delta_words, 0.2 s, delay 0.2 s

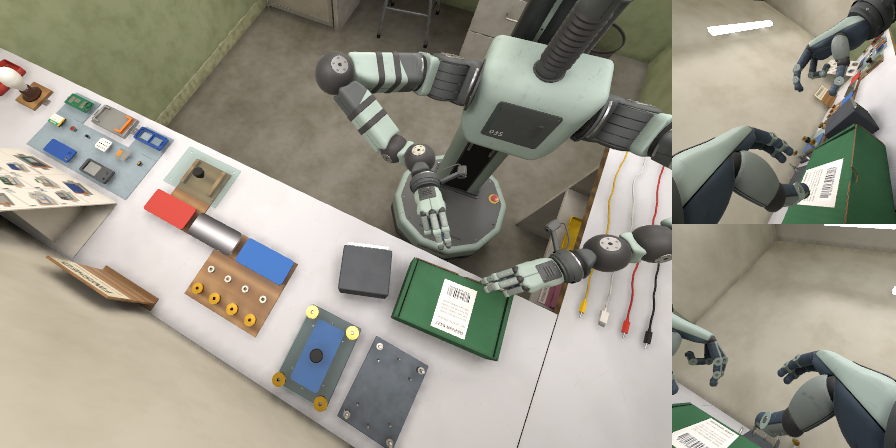R 186 627 184, 23 44 -87, -25 -84 -49, 49, tips 13 8 105, 20 70 105, 5 70 105, -8 34 55. L 289 667 99, -59 78 -19, 75 62 23, 38, tips 13 -14 104, 21 -64 106, 5 -65 106, -9 -34 55. Base. Camera 809, -6 94 34, 100 6 0

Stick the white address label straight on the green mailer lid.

R down 1 tipaway 0 open 1t500501500i500500500m500500500r500500500 L right 29 up 25 away 5 tipaway 0 open 3t500502500i499498499m500500499r500500500 B500500500
